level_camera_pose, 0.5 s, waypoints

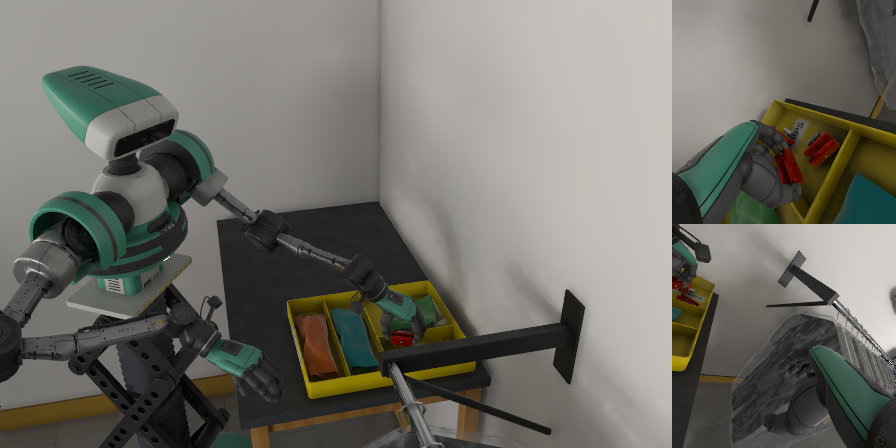R -176 908 1000, 29 95 -8, 91 -30 -30, 70, tips 15 5 124, 21 89 126, 4 89 126, -13 90 121, -27 91 108. L 142 1007 1290, 8 99 13, -97 5 25, 51, tips 15 -13 125, 21 -79 125, 4 -79 125, -12 -72 122, -27 -74 109. Base. Camera 1069, -1 47 88, 100 3 0
R456727500529595492591470470070t500500500i500500500m500500500r500500500l500500500 L535752573508599513403505525051t500500500i500500500m500500500r500500500l500500500 B500500500

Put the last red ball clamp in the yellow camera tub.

R456727500529595491591470470069t500501500i500499500 L535755572508599512404504528037t501486498i500510498m500505499
